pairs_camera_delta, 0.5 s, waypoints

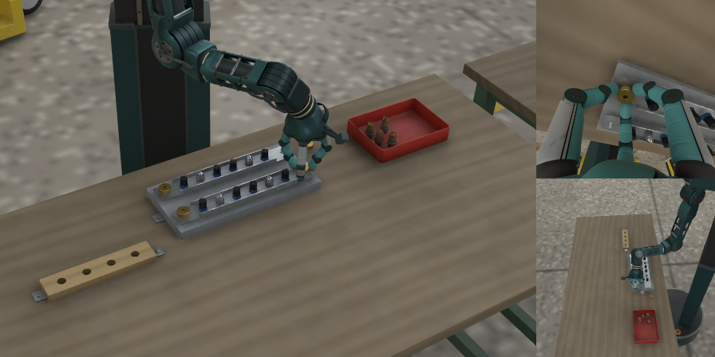R 74 -25 1932, -4 78 63, -93 20 -32, 25, tips 0 -21 152, 18 10 152, -18 10 152. Base. Camera 1229, 4 -78 -63

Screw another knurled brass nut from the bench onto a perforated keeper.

position x=+1 y=+0 z=-1 rotation rx=+1.5 ry=-31.9 rz=-25.9 grip=-18 thumb thumb_x=+0 thumb_y=+4 thumb_z=+0 index index_x=-3 index_y=-2 index_z=+0 middle middle_x=+2 middle_y=-2 middle_z=+0 | base forward=+0 left=+0 turn_left=+0.0
